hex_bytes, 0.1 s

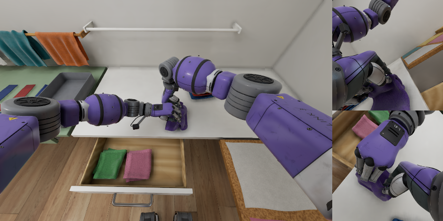R 59 484 405, 64 77 -1, -77 64 0, 1, tips 17 34 125, 21 51 126, 4 49 126, -12 47 121. L 56 482 323, 67 74 0, -74 67 0, 0, tips 13 -37 124, 21 -52 126, 2 -51 127, -12 -47 122. Base. Head 0 52. Camera 1356, 0 78 62, 100 0 0

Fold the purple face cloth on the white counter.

8008248047AF7F7808FFF8008008008008008008008008008008008007FF8257FF7937FE7FEFFF800800800800800800800800800800800800800800800800800
